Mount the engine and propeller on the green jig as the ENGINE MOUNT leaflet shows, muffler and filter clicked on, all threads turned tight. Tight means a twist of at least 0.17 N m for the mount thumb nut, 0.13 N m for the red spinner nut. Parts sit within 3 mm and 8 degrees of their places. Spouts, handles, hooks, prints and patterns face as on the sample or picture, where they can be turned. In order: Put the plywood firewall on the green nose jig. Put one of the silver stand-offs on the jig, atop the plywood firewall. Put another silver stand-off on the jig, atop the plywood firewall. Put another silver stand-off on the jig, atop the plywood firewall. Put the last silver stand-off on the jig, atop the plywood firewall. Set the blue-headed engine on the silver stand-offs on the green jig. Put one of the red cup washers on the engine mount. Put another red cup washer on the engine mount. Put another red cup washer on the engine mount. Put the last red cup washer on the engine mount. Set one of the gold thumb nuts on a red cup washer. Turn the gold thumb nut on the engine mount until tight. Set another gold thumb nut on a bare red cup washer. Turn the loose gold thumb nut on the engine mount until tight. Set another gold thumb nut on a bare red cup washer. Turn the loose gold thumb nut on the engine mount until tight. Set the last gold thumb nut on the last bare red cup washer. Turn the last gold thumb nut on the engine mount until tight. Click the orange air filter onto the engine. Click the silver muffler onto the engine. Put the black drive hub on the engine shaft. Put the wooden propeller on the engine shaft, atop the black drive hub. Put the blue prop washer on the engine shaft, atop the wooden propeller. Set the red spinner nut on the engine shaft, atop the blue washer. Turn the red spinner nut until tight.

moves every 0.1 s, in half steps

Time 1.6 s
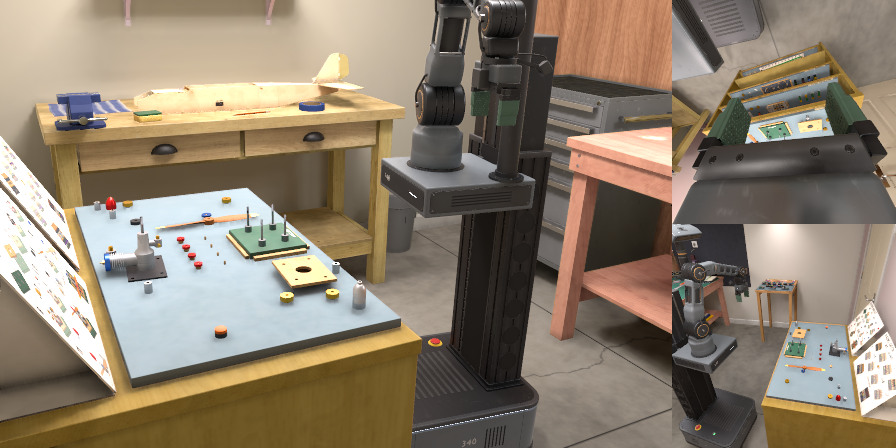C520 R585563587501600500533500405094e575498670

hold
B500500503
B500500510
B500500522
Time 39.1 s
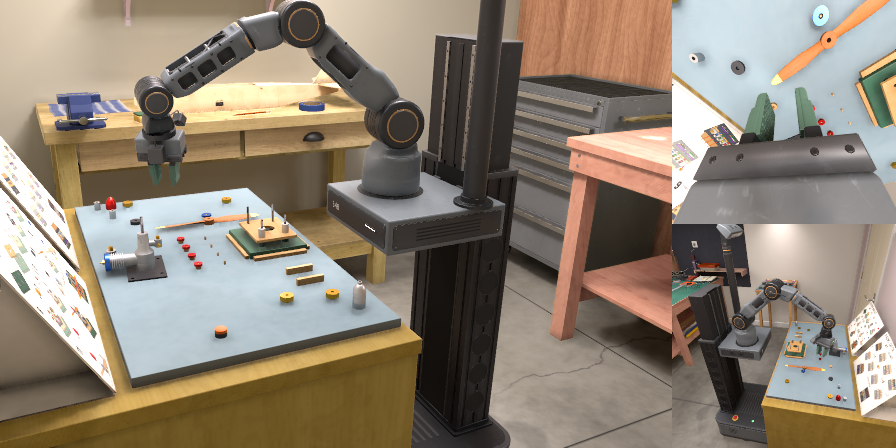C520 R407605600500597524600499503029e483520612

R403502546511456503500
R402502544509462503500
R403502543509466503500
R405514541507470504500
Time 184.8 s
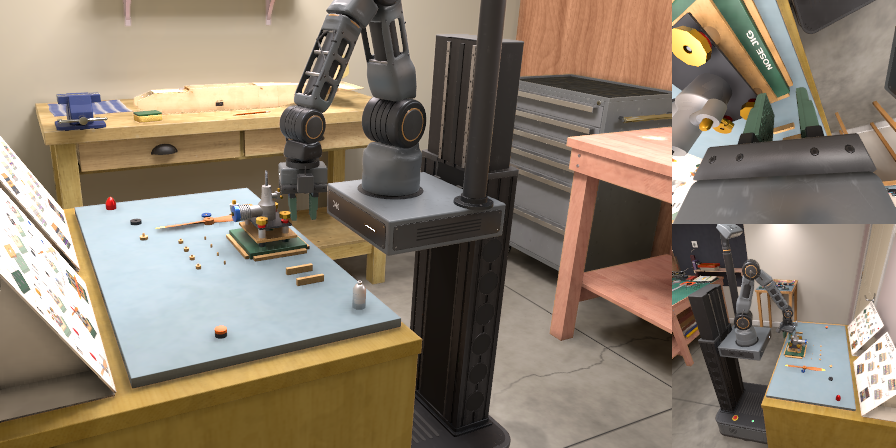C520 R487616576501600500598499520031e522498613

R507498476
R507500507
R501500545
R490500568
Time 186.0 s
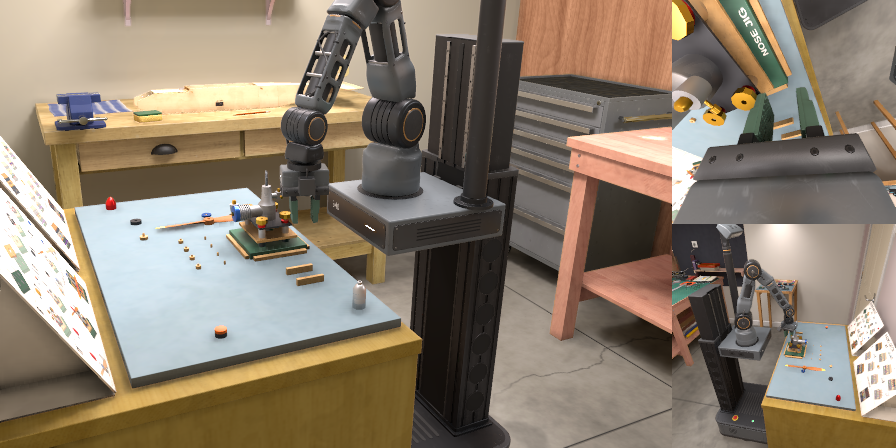C520 R488616573501600500598499520031e522498612

R501500545
R490498568
R484498546
R486500509
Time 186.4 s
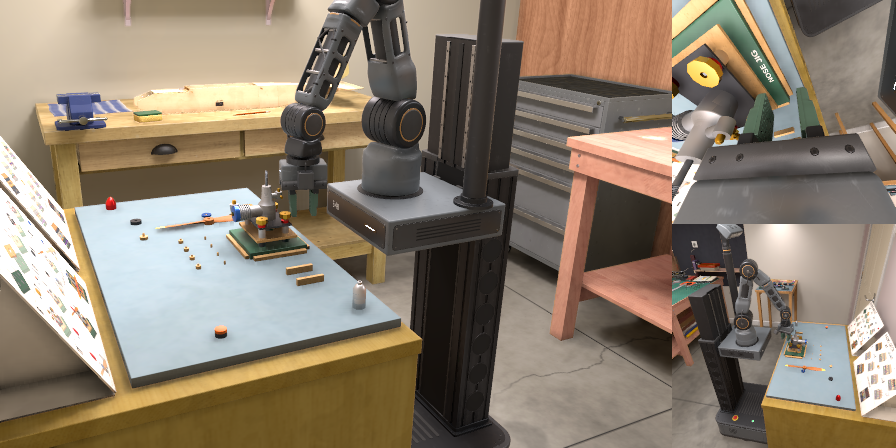C520 R486616583501600499598499520031e523497617

R495502476
R503500456
R505500446
R505500449
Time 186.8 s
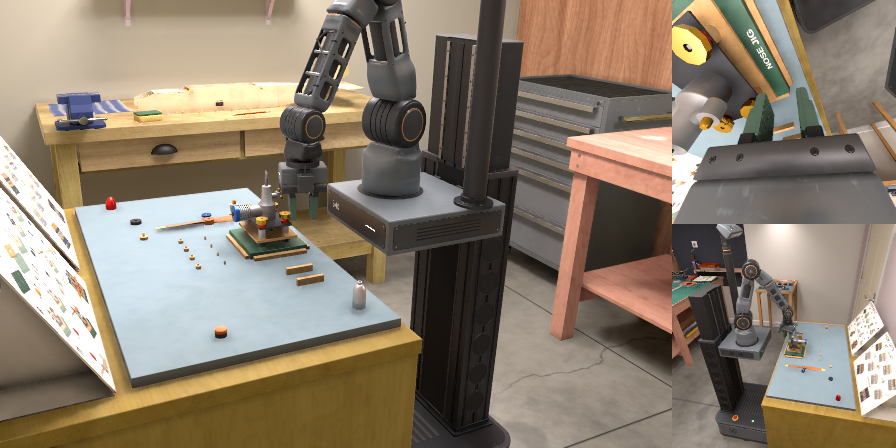C520 R487616576501600500598499520031e522498613

R505500474
R506500506
R501500545
R490500568
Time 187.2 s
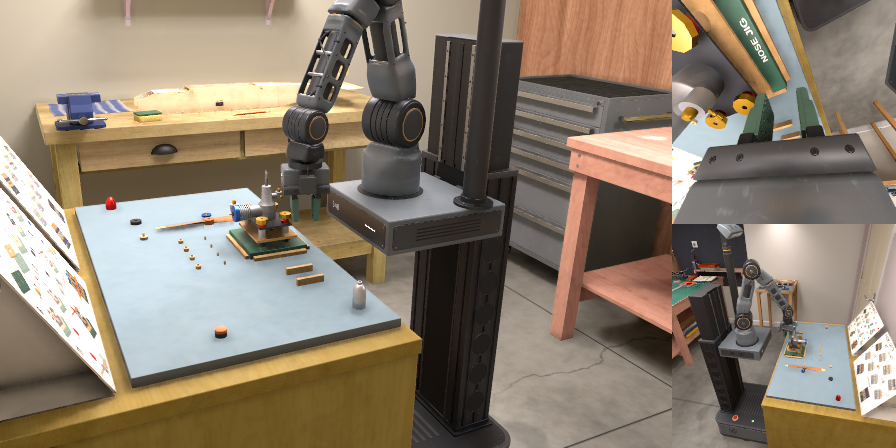C520 R488616577501600500598499520031e523498614

R485500547
R486500509
R495500476501500501500
R502500458
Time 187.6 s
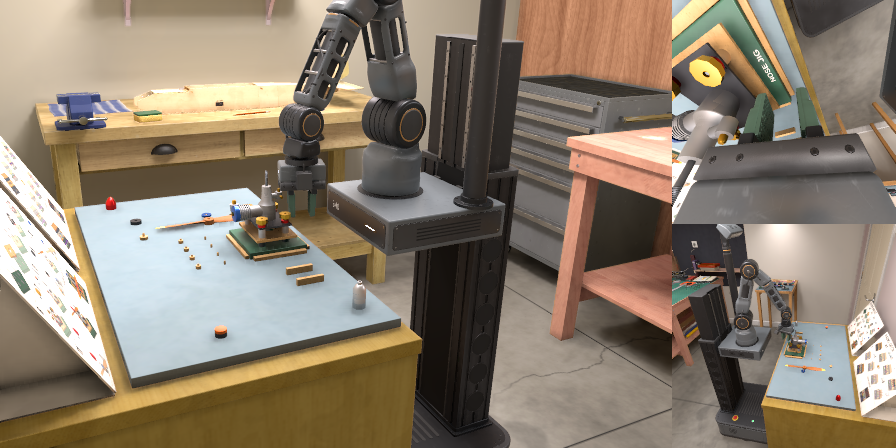C520 R486616582501600500598499520031e522498616

R505500446
R505500449
R505500474
R506500506
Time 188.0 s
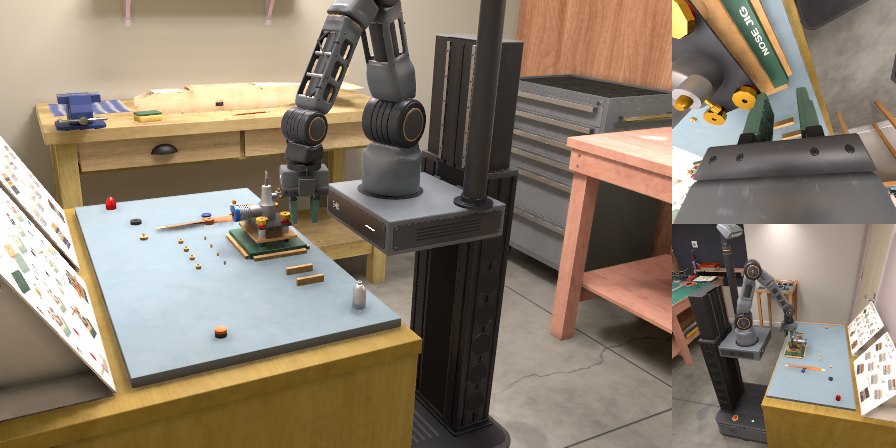C520 R488616573500600501598500520031e522498612

R501498545
R493498568
R492500551
hold
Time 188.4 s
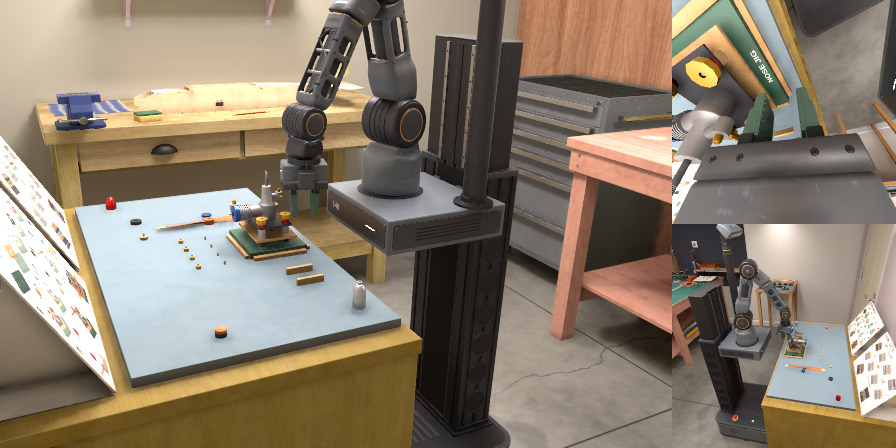C520 R487616584500600500598500520031e524497617

hold
R500500500
R499500501
R491500497
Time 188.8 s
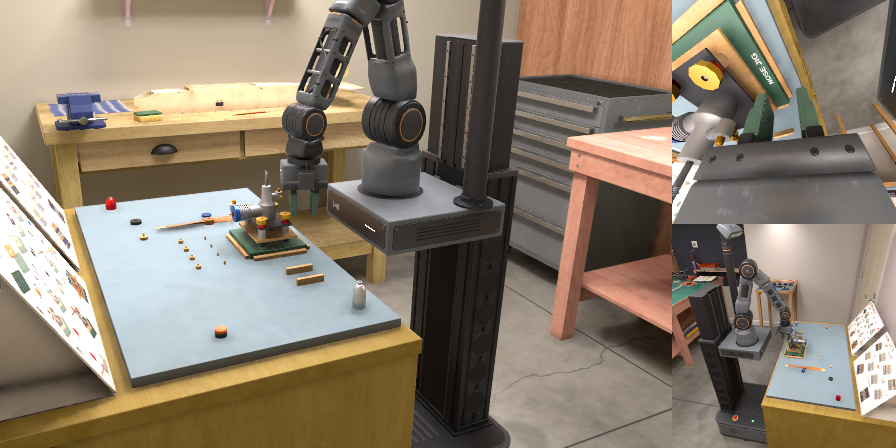C520 R487616584500600500598500520031e524497617

R487500490
R495500473
R503500456
R506500448
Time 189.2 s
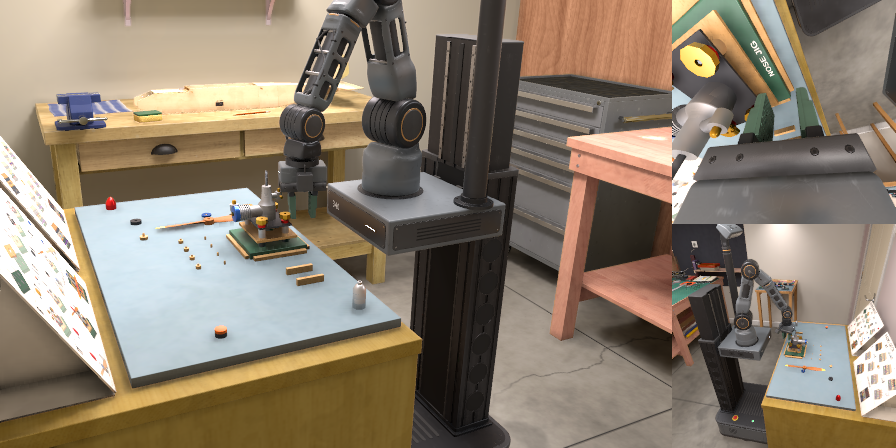C520 R487616579501600501598499520031e522498614

R505500452
R507500476
R507500507
R499500547
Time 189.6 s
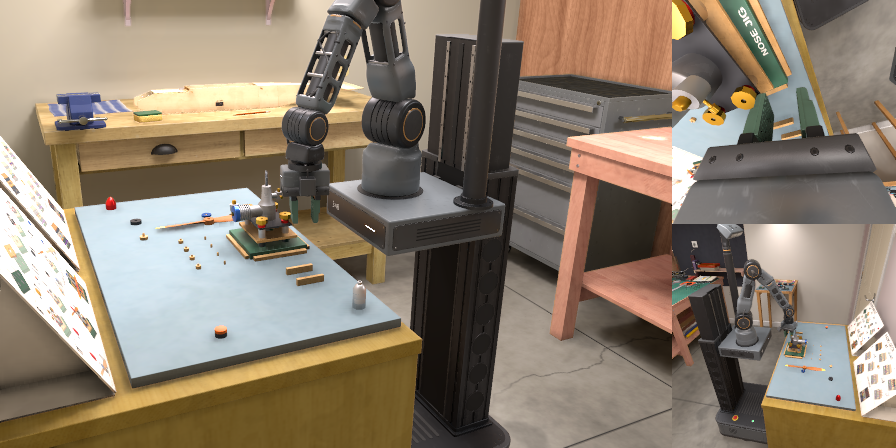C520 R488616574500600500598500520031e522498612

R490498568
R485498547
R486500509
R495502476
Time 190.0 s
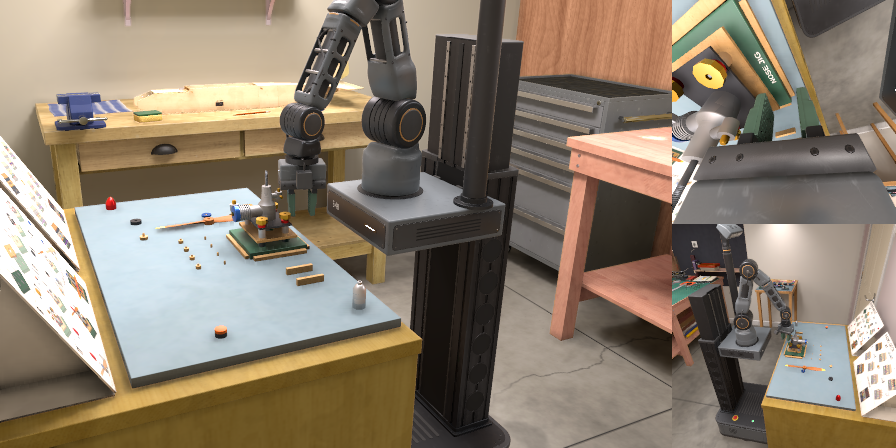C520 R486616583500600500598500520031e523497617

R503500456
R505500446
R506500450
R507500476
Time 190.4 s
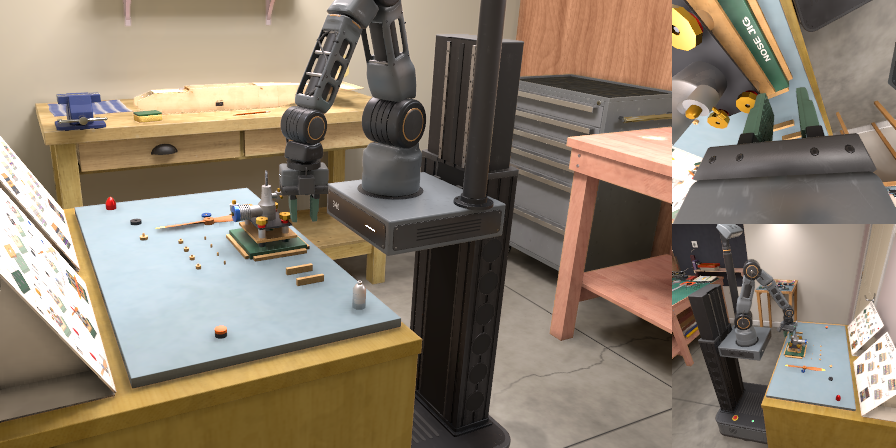C520 R488616574501600501598499519031e522498612

R506500506
R499500544
R490500568
R485500547
